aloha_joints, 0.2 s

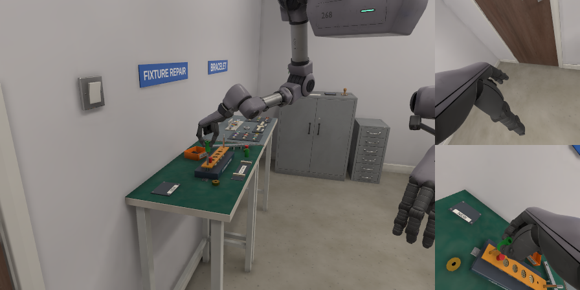R joints -27 6 110 -32 -64 68, 297 -389 143, 2 -6 -100, 58 -81 6, 11, tips 15 33 123, 21 58 125, 5 60 125, -12 43 56, -28 40 51. L joints -20 22 121 13 -63 12, 381 348 206, 0 0 -100, -100 0 0, 96, tips 15 12 123, 26 -105 124, 5 -106 125, -16 -106 122, -40 -102 103. Torso joints 680. Base. Camera 924 469 476, -59 -75 -30, -79 62 1
[-0.345, 0.382, 2.111, 0.231, -1.098, 0.217, 1.00, 0.015, 0.012, 0.123, 0.026, -0.105, 0.124, 0.005, -0.106, 0.125, -0.016, -0.106, 0.122, -0.040, -0.102, 0.103, -0.472, 0.108, 1.914, -0.561, -1.114, 1.183, 0.11, 0.015, 0.033, 0.123, 0.021, 0.058, 0.125, 0.005, 0.060, 0.125, -0.012, 0.043, 0.056, -0.028, 0.040, 0.051, 0.680, 0.000, 0.000, 0.000]

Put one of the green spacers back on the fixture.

[-0.345, 0.382, 2.111, 0.231, -1.098, 0.217, 1.00, 0.015, 0.012, 0.123, 0.026, -0.105, 0.124, 0.005, -0.106, 0.125, -0.016, -0.106, 0.122, -0.040, -0.102, 0.103, -0.470, 0.106, 1.892, -0.568, -1.097, 1.193, 0.00, 0.016, 0.051, 0.117, 0.020, 0.051, 0.122, 0.005, 0.049, 0.120, -0.012, 0.043, 0.056, -0.027, 0.040, 0.051, 0.680, 0.000, 0.000, 0.000]
